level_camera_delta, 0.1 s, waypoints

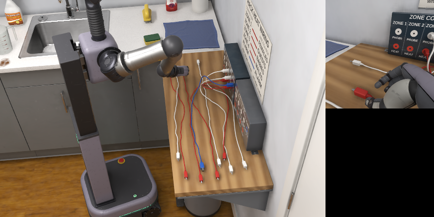R 35 1287 1683, -3 71 71, 100 0 4, 12, tips 12 22 104, 13 57 105, 5 36 62, -8 34 55. Base. Camera 1328, -4 68 73, 100 5 0

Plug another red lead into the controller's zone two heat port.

R504506520500500500501t499499500i500501500m500500500r500500500 B500500500
